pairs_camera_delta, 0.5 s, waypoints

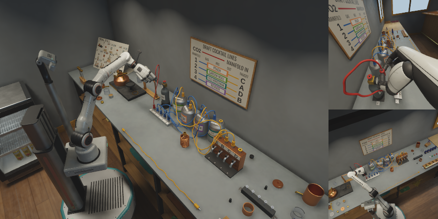R -69 -259 1850, 66 39 65, 43 51 -74, 3, tips 25 48 155, 26 82 157, 9 64 89, -14 61 80, -31 59 72. Base. Camera 2029, -6 -79 -61

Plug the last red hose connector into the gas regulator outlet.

position x=+18 y=-6 z=+10 rotation rx=+2.6 ry=+0.5 rz=-2.5 grip=-3 thumb thumb_x=+2 thumb_y=+21 thumb_z=-12 index index_x=+3 index_y=-19 index_z=-11 middle middle_x=+0 middle_y=+0 middle_z=-1 ring ring_x=+0 ring_y=+1 ring_z=-1 little little_x=+1 little_y=+0 little_z=+0 | base forward=+0 left=+0 turn_left=+0.0
